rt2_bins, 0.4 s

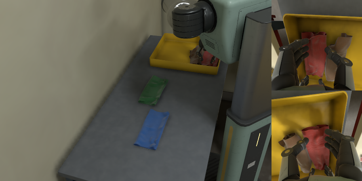R 533 -314 59, -7 -5 -100, -76 -64 9, 45, tips 0 -32 145, 23 31 147, 0 31 146, -23 30 147. L 417 -178 57, -8 -7 -99, 75 65 -10, 45, tips 0 32 145, 23 -30 147, 0 -31 147, -23 -30 147. Base. Camera -742 836 998, 72 -32 -61, -46 -89 -7

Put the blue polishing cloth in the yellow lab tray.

0 129 129 129 126 128 128 163 128 128 128 128 128 128 128 128 128 128 128 128 129 129 129 128 128 128 163 128 128 128 128 128 128 128 128 128 128 128 128 128 128 128
